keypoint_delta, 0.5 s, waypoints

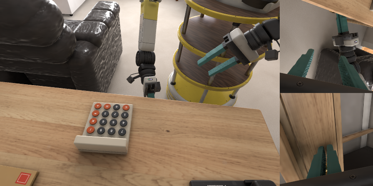R 50 542 357, 11 34 -93, -4 94 34, 6. L 240 382 454, -63 77 10, -76 -64 11, 55. Camera 564, -1 75 66, 100 1 0

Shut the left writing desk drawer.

R502496516501503502501495499 L500500500
